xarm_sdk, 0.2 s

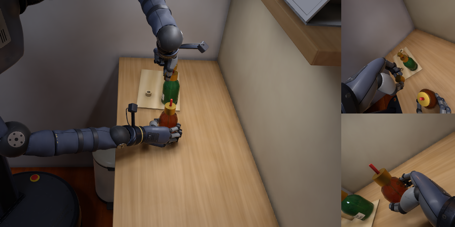R 592 244 60, -1 94 -34, 100 1 0, 59, tips 15 9 124, 21 82 125, 4 84 125, -12 84 121, -28 80 110. L 552 294 233, -1 0 -100, 36 -93 -1, 16, tips 15 -31 124, 24 -62 125, 6 -63 125, -10 -42 56, -22 -42 51. Base. Camera 843 -598 865, -21 73 -65, 92 37 11
right.set_servo_cartesian([591.8, 244.4, 60.4, -180.0, -69.9, 90.7])
right.set_gripper_position(519)
right.move_thumb(15.3, 9.2, 124.4)
right.move_index(21.0, 82.0, 125.3)
right.move_middle(4.1, 83.7, 124.7)
right.move_ring(-12.5, 83.9, 121.3)
right.move_little(-27.7, 79.5, 109.6)
left.set_servo_cartesian([551.9, 293.5, 233.1, -179.6, 0.5, 21.4])
left.set_gripper_position(141)
left.move_thumb(15.3, -31.5, 123.8)
left.move_index(23.7, -62.2, 125.2)
left.move_middle(5.8, -62.6, 124.7)
left.move_ring(-10.4, -42.0, 56.0)
left.move_little(-22.1, -42.2, 50.8)
base.move(0.0, 0.0, 0.0)

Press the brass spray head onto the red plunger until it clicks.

right.set_servo_cartesian([591.7, 244.4, 60.4, -179.7, -69.9, 90.4])
right.set_gripper_position(388)
right.move_thumb(17.0, 48.6, 115.4)
right.move_index(20.0, 61.9, 122.2)
right.move_middle(4.5, 70.7, 122.3)
right.move_ring(-12.2, 78.7, 120.7)
right.move_little(-27.6, 79.4, 109.6)
left.set_servo_cartesian([580.6, 254.6, 216.9, -180.2, 0.1, 19.9])
left.set_gripper_position(12)
left.move_thumb(16.4, -48.0, 118.8)
left.move_index(21.8, -53.0, 122.3)
left.move_middle(6.3, -54.6, 121.7)
left.move_ring(-10.6, -42.2, 55.8)
left.move_little(-21.7, -42.2, 50.6)
